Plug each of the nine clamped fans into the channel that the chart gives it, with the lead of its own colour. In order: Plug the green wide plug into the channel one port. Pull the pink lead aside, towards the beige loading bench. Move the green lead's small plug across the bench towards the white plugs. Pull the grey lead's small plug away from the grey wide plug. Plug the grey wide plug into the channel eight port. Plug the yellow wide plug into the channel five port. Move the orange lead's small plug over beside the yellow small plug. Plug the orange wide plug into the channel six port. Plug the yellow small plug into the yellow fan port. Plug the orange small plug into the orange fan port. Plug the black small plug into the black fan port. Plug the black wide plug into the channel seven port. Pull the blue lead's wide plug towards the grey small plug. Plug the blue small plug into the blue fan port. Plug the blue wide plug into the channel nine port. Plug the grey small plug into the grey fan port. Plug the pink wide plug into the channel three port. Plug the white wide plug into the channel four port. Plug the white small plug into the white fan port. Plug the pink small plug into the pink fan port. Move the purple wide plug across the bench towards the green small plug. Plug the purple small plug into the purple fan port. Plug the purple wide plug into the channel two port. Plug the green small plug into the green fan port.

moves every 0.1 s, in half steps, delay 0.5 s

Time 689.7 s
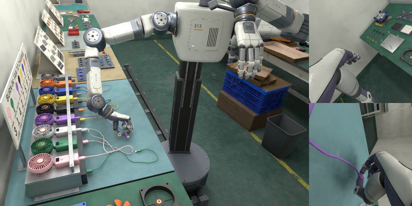C533 R478692471532581451584500554003t518534606i518561608m507544563r490542556l478542551e434595535 L573573421500600500496500600096t515512623i521394624m504394625r487393622l472396602e644554476

R506446487499538497500
R504456482498540499500
R501470478500542500500
R500482480501542498500
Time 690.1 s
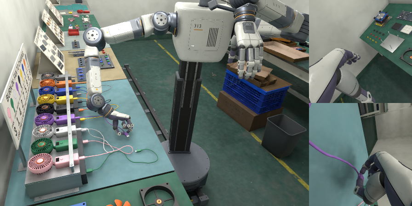C533 R478692471532581451584500554004t518534606i518561607m506545562r490543556l478542551e434594535 L573574421500600500496500600096t515512623i521394624m504394625r487393622l472396602e644554476

R497490481499542497500
R498492480498540499500
R497492477498540499500
R496492474500540500500
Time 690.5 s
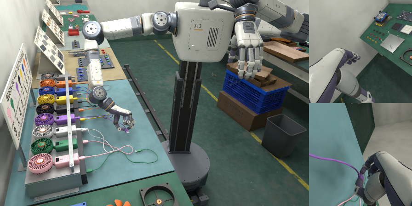C533 R479683469522581445593499536004t518534606i518561607m506545562r490543556l478542551e432587540 L573573421500600500496500600096t515512623i521394624m504394625r487393622l472396602e644554476

R492494473501542498500
R490496472499540497500
R489498476498536499500
R490500478498532499500
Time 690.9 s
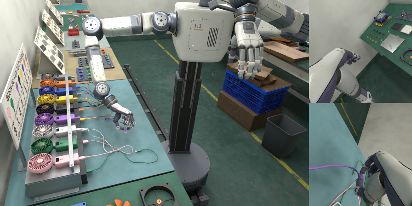C533 R478680465507580441600498509004t518534606i518561607m506545562r490543556l478542551e431584543 L573574421500600500496500600096t515512623i521394624m504394625r487393622l472396602e644554476

R491500481500528500500
R492502483500524500500
R490502483500524500500
R489504484500524500500e505544528
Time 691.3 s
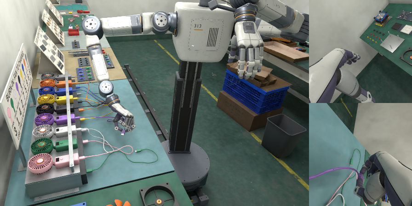C533 R476679460491581441598497482004t518534606i518561607m506545562r490543556l478542551e431583543 L573574421500600500496500600096t515512623i521394624m504394625r487393622l472396602e644554476

R486504481498528499500e509556534
R481506479498534499500
R476506474498540499500
R473508473498542499500t500505498i502493496
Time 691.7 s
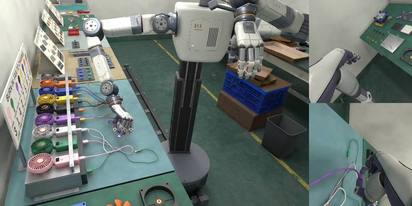C533 R474679456480580444593497463004t518534606i518561607m506545562r490543556l478542551e431586545 L573574421500600500496500600096t515512623i521394624m504394625r487393622l472396602e644554476

R474510474500540500500t500507497i502491495
R476512474500540500500t500509496i502490494
R476510474498542499500t500510495i501489493
R475514476498542499500t501512495i502487492
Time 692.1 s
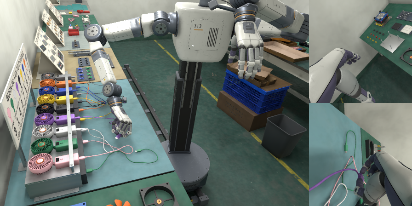C533 R471680453471581448585497447004t518534606i518561607m506545562r490543556l478542551e433596550 L573574421500600500496500600096t515512623i521394624m504394625r487393622l472396602e644554476

R464520473498542499500t501513494i503486492
R448532469498540499500
R436540466499538497500
R434542467499532497500t501514494
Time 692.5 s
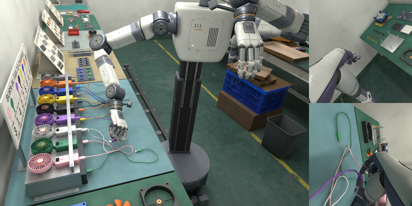C533 R465682448458581458567496426004t517534606i519561607m506545562r490543556l478542551e438610554 L573574421500600500496500600096t515512623i521394624m504394625r487393622l472396602e644554476

R440536474500522500500t501514493i503485491
R445526480
R460516487
R477506492t501510496i502489493
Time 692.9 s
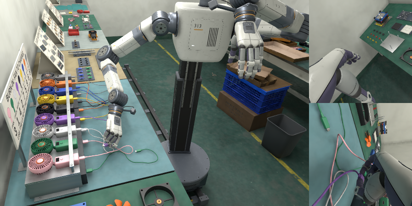C533 R458686444449581470544495411004t517534606i518560607m506545562r490543556l478542551e447625555 L573574421500600500496500600096t515512623i521394624m504394625r487393622l472396602e644554476

Rt500505498i501493496
hold
hold
hold
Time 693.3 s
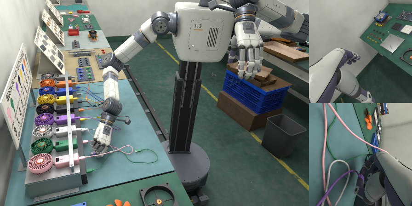C533 R446693439446582479529495404003t517534606i518560608m506545562r490543556l478542551e452632550 L573574420500600500496500600096t515512623i521394624m504394625r487393622l472396602e644554476

R496502500500502500500t501507497i502492495
R492502499t501508497i502491495
R491500496
hold
